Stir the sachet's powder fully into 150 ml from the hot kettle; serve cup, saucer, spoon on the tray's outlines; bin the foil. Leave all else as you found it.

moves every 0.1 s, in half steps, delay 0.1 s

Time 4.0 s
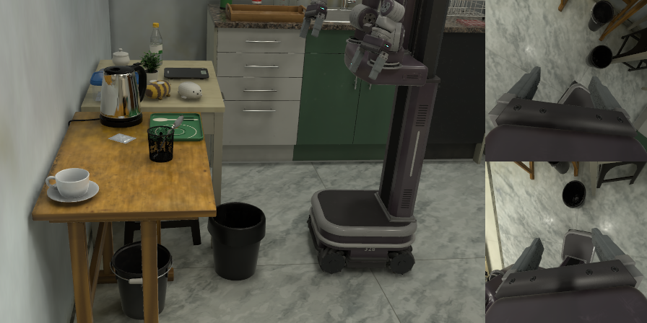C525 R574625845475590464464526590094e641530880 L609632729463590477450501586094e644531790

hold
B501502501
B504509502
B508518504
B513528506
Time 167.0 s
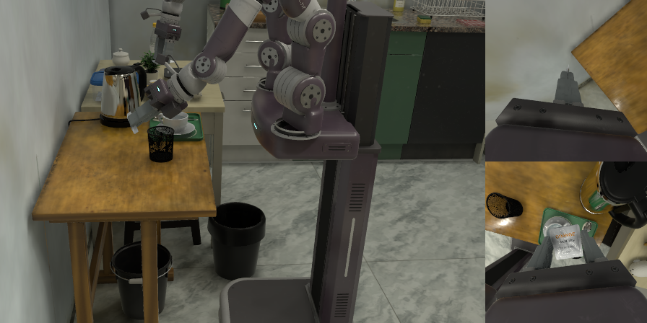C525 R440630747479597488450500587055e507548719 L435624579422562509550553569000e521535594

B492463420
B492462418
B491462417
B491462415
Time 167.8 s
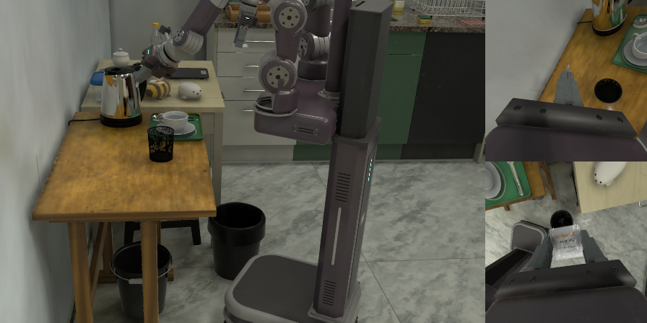C525 R506630815476597499494500600055e551548759 L428624667434562542575553540000e511535639

B493466426
B494468432
B495471438
B495474443
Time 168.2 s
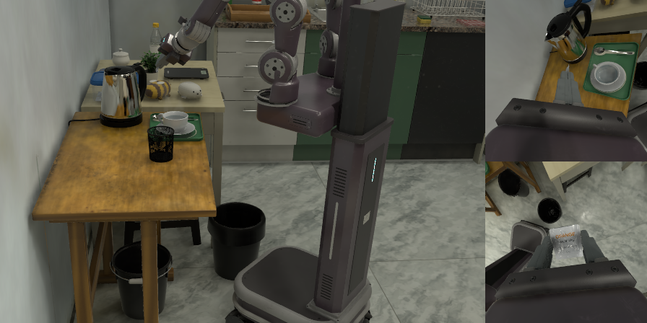C525 R547630836476597504516500599055e578548771 L439624709445562556582553522000e514535663

B495477450
B496480457
B497484465
B498488473
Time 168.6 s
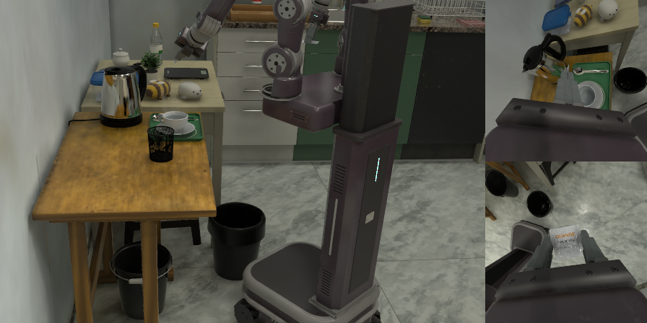C525 R581630845477597508532500595055e603548777 L453624737455562564584553509000e519535682

B499492483
B500496491
hold
hold
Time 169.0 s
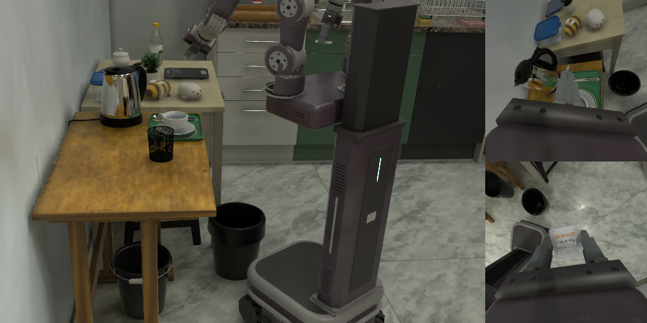C525 R590630847477597509536500593055e607548777 L457624745458562566585553505000e521535685

hold
hold
R498502498 L505502497
R486522489500494502500e495490507 L520518489491508502500e500504500
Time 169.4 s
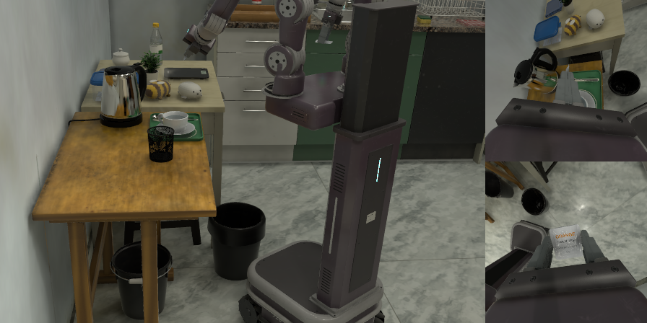C525 R590630847478597509536500593055e607548777 L457624745458562566585553505000e521535685

R472546476500488502500e490494510 L539538485483516505500
R455570467502484502500 L553566487478522508500e489512516
R444584461501484504500 L560588495476526508500e473522527
R441590459499486504500 L557596502479528506500
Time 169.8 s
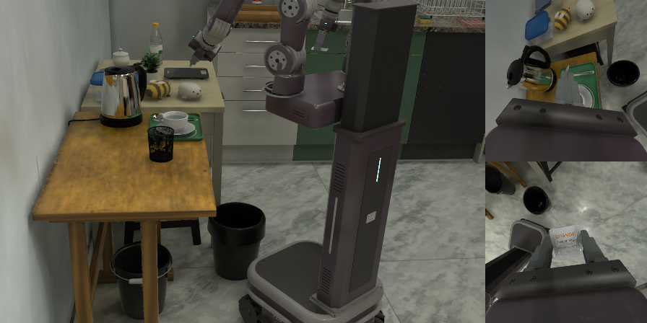C525 R584639843476597507529500596055e605548779 L465633743462567564583555491000e520536686

R442592459500486502500 L552600507480528507500
R442592459502488502500 L548600513482530507500
R441592459501488504500 L548600517485530505500
R441592459501488504500 L545602519487530506500
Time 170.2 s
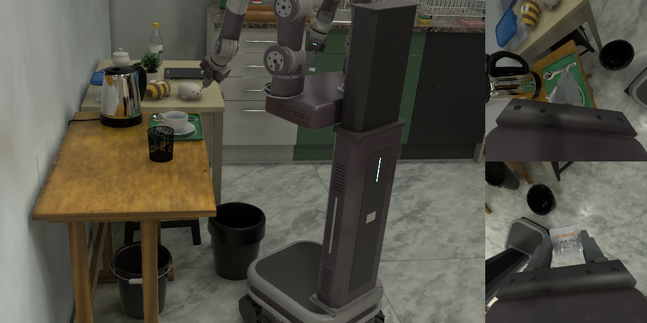C525 R570661833474596504518501598055e597558784 L477657746473576559574556463000e510549698

R441594459501488504500 L543602520487530506500
R442592461502490502500 L539600521487530506500
R442592461502490502500 L538602523487530506500
R440592461501490504500 L536602527489530506500
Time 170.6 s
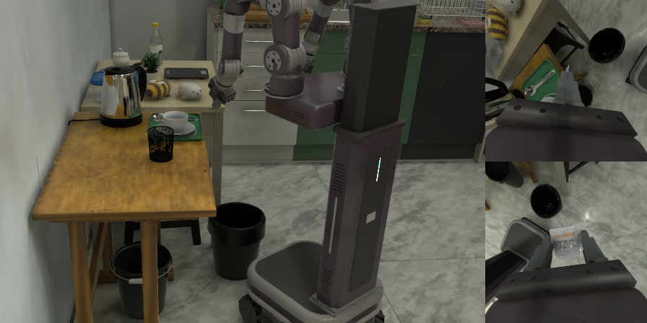C525 R559679826472596502511501599055e590567787 L485676750481580557563554444000e505561707

R440594461501490504500 L535602529489530506500
R442592461501490504500 L531600528489528506500
R440592461501488504500 L531600530489528506500
R440592461501490504500 L528600534489530506500
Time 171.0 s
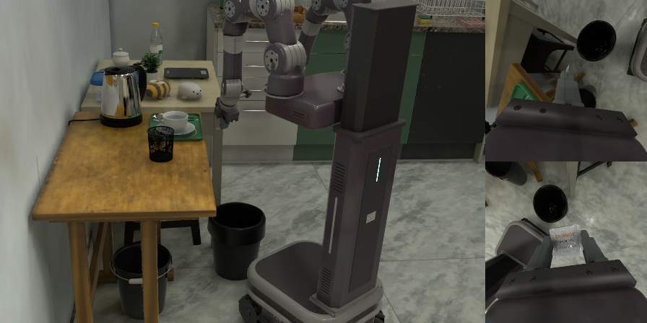C525 R547700817471596500503501600055e581583788 L492699756490585552547550427000e503580719

R440592461501490504500 L526600535488530508500
R440592461501488504500 L522600537490530508500
R440594461501488504500 L521600539488530508500
R440594462501488504500 L517600542488530508500
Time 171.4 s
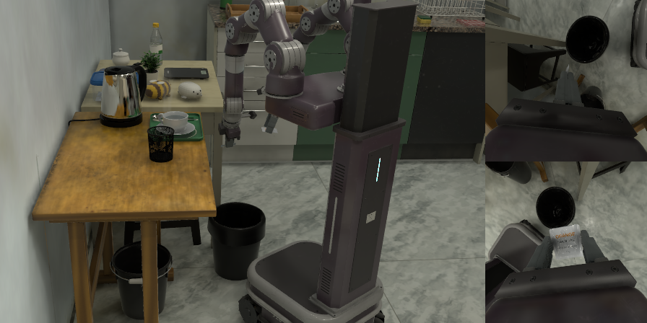C525 R533723807470595497493501600055e569608785 L498724764497589545524545414000e505605730

R440592462501486504500 L512598545488530508500
R440592462501484506500 L507598548486530508500
R442592463501484506500 L501592551488528508500
R451578469501488504500 L489572549493518505500
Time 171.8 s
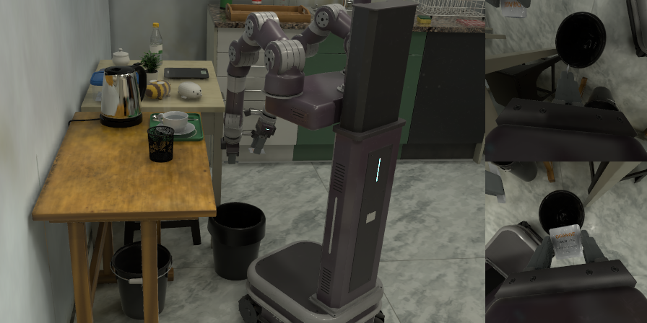C525 R522741800468595494484501599055e563624782 L501743772501593537504537407000e507621736

R464560475501492504500 L484550544
R478532486 L487526528
R491510496
hold
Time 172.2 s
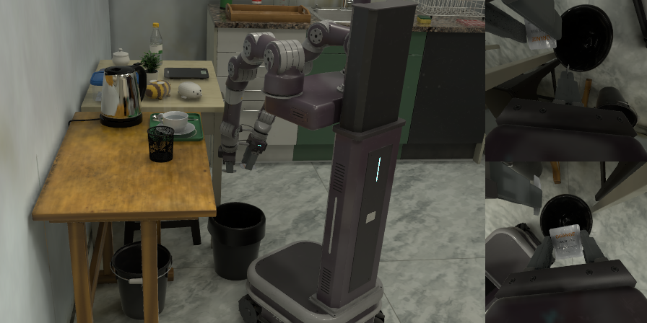C525 R514754794467594492478500597055e560639778 L499756780502594534496534406000e507634740

L498496502
hold
hold
L500498500
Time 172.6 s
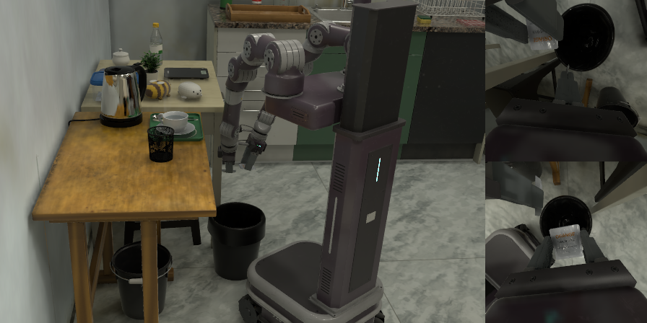C525 R514754795467594493478500598055e560639778 L499755781502594534496534406000e507634740

R500496500 L500498502
hold
R500498500
hold
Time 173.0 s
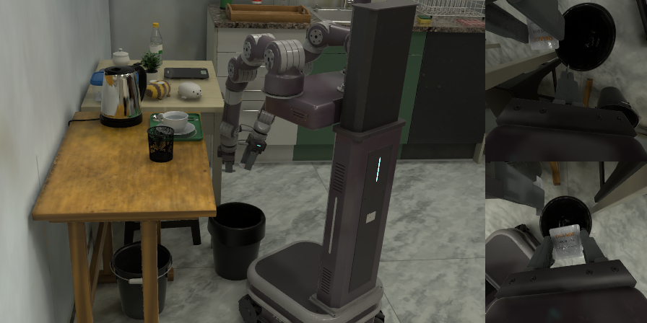C525 R514754795466594493478500598055e560639778 L498755781502594534496534406000e507635740

hold
R502500500 L500500498
R500508500e500514500 L500508498e500510502
R500522498e500526500 L500520498e500522502
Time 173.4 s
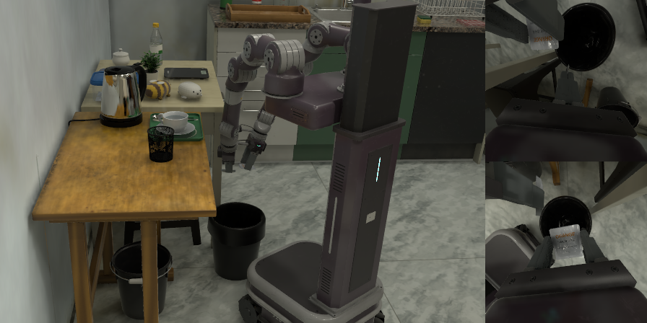C525 R514754795466594493478500598055e560640778 L498756781502594534496534406000e507635740

R502534498e500538502 L500534498e500536502
R502544498e500546502 L500542500e500546502
R500552498e500556500 L502552498e502554500
R500552498e500558500 L502552498e502556498
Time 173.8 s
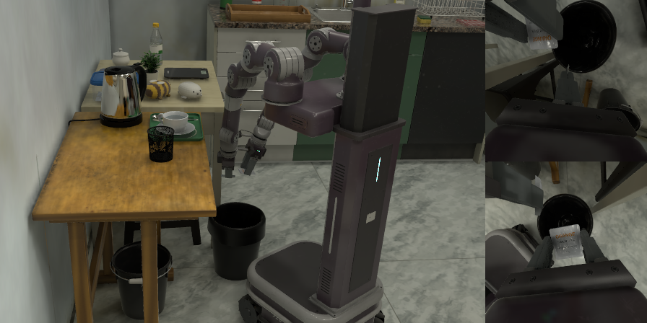C525 R514762795466594493478500598055e560647778 L498763781502594534496534406000e507642740

R500548500e500554500 L500550498e502552498
R500544500e500548502 L500544498e500546500
R502546498e500548502 L500546498e500548502
R502544498e500548502 L500544500e500546502
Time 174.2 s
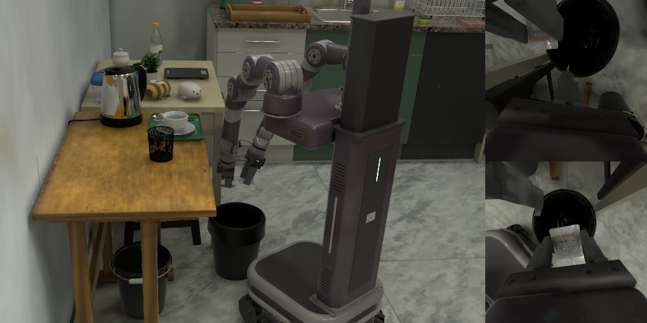C525 R514774795466594493478500598055e560660778 L498775781502594534496534406000e507656740

R500542498e500546500 L500542498e500544500
R500538500e500544500 L500538500e502542500
R500538500e500542502 L500538500e502540500
R500538500e500540502 L502536498e502540502
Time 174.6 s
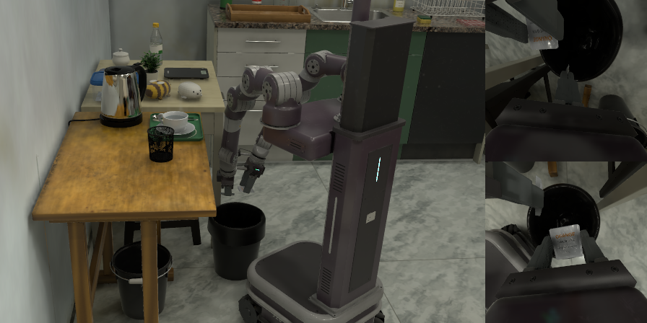C525 R514782795467594493478500598055e560667777 L498784781502594534496534406000e507663740

R500538498e500542502 L502538498e502540500
R500534498e500538502 L500536498e500538500
R502534498e500538502 L500536498e500538500
R502534500e500538502 L500534498e500536502
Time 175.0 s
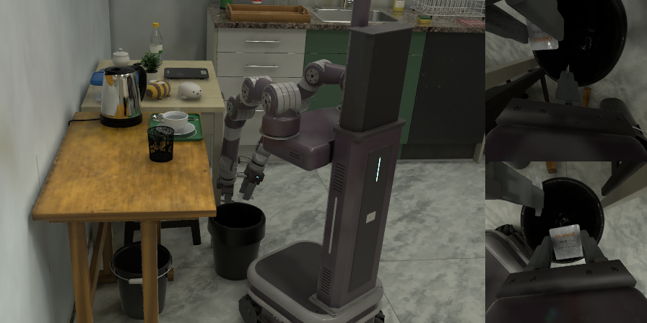C525 R514792795466594493478500598055e560678778 L498793781502594534496534406000e507673740

R502532500e500536502 L500530500e500534502
R500524500e498526502 L500522500e499524504
Re498514502 L500510498e499512504
R500502498
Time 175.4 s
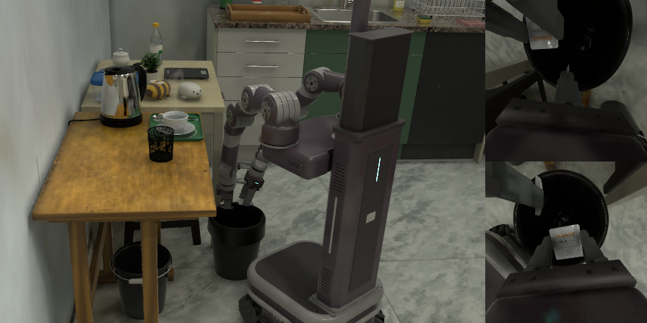C525 R514797795466594493478500598055e560682778 L498799781502594534496534406000e506678741

hold
L502500498
hold
R500498498500498500522 L500500500500500502540
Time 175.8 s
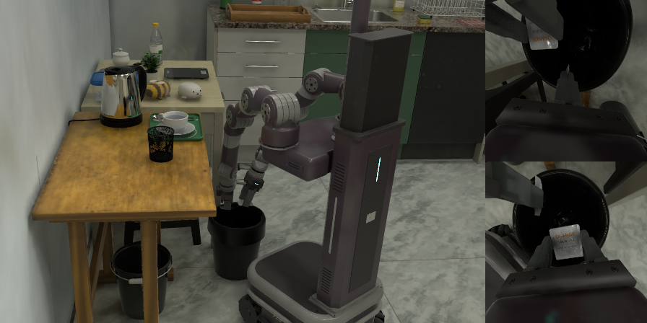C525 R514798795466594493478500598055e560683778 L498799781502594534496534406000e506678741

hold
R502498500500500500500
L502498498
hold
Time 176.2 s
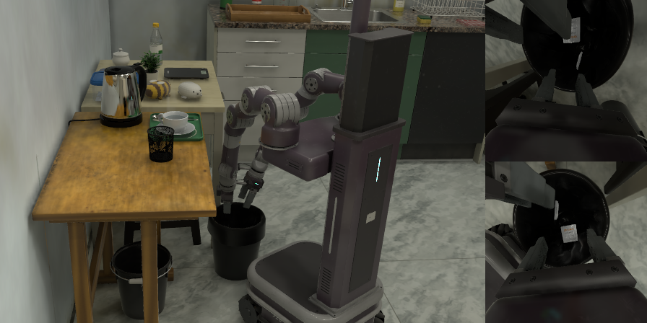C525 R514798795467594492477500597077e560683778 L498799781501594534496534406040e507678741

R500500498
L500498498
hold
hold
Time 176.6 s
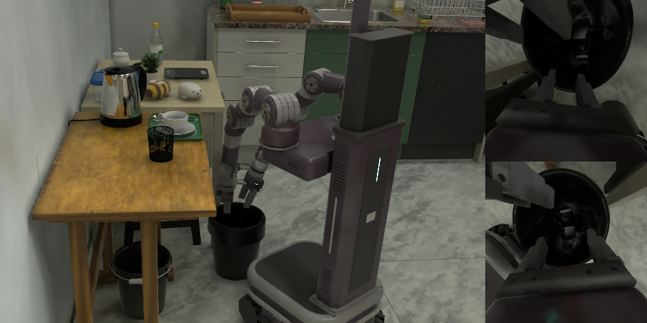C525 R514798795467594492477500597077e560683778 L498799781501594534496534406040e507678741

R507480495 L503482492
R514456490 L507458483
R521432486 L511432476
R528416483 L512414466
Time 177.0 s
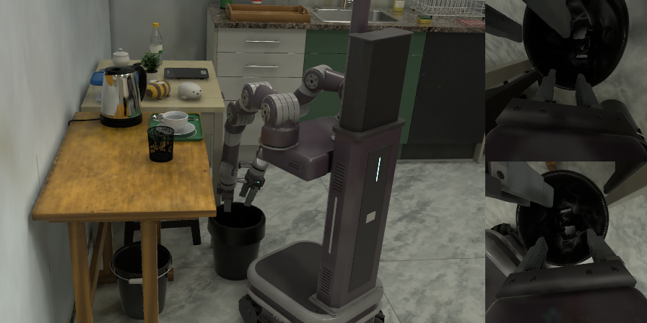C525 R515794794466594492477500597077e561678778 L499795780501594534496534406040e507674740

R532406480 L515406464
R533402478 L515404462
R528414479 L514416466
R523432484 L511432472
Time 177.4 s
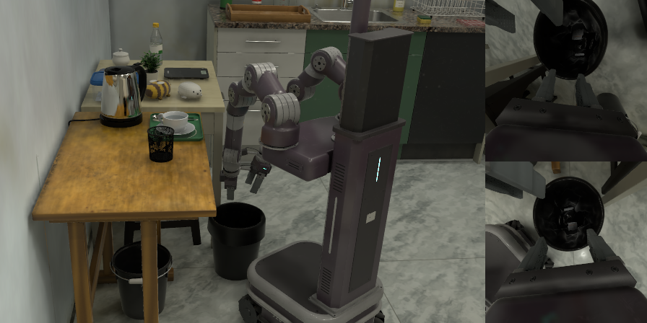C525 R522773790466594493478499597077e566654774 L502774772501594534496534406040e508649736

R516458489 L507458483
R507482495 L503482492e497480504
R502496498 L502496498e497496508
Le497500504
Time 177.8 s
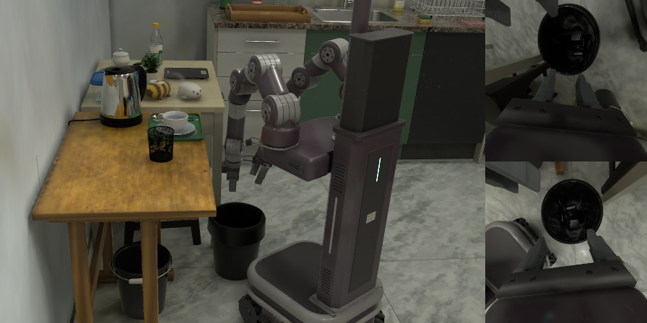C525 R525765788467594493478500597077e567648773 L503767769501594534496534406040e508644736

hold
hold
R500498498
hold
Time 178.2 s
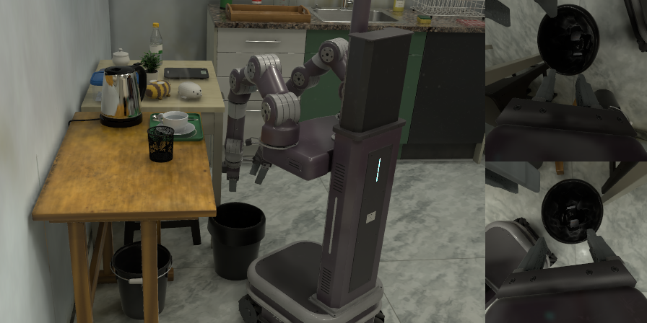C525 R525766788467594492477500597077e567648774 L503767769501594534496534406040e508644736

R502498498
hold
hold
hold
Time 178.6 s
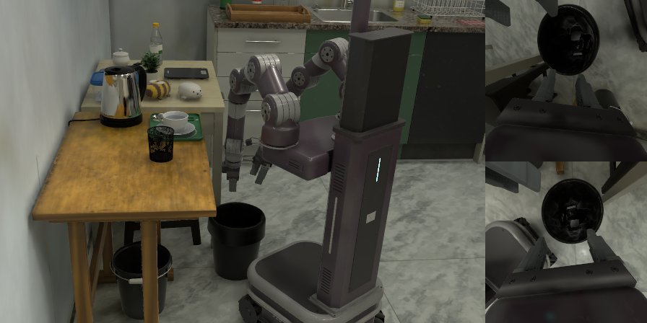C525 R525765788467594492477500597077e567648773 L503767769501594534496534406040e508644736

hold
R500498498
hold
hold
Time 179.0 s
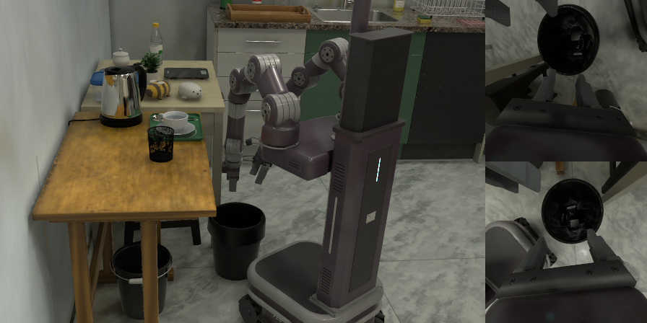C525 R525765788467594492477500597077e567648773 L503767769501594534496534406040e508644736

hold
hold
hold
hold
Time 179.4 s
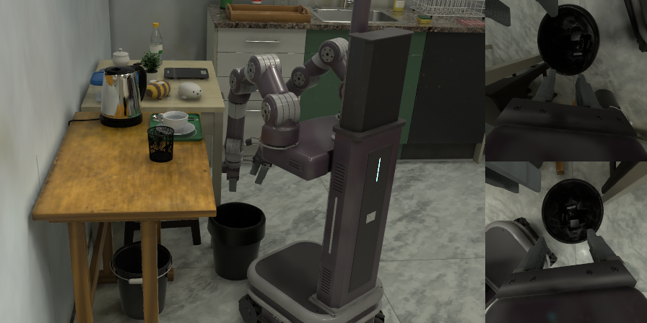C525 R525765788467594492477500597077e567648773 L503767769501594534496534406040e508644736

hold
hold
hold
hold
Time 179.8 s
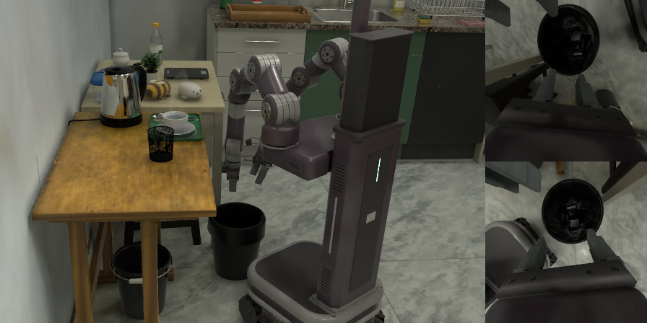C525 R525765788467594492477500597077e567648773 L503767769501594534496534406040e508644736

done
